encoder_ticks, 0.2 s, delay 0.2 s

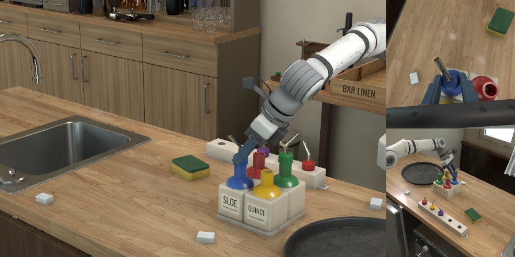R joints 8 55 46 146 -70 81, 800 -219 153, 12 -55 -83, -98 -18 -2, 31. Torso joints 505. Base. Camera 1950 439 693, -78 -53 -34, -56 83 -1
2136,2669,2567,3706,1247,2971,31,505,0,0,2048

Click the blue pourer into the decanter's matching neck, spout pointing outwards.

2137,2669,2563,3709,1244,2967,47,506,0,0,2048
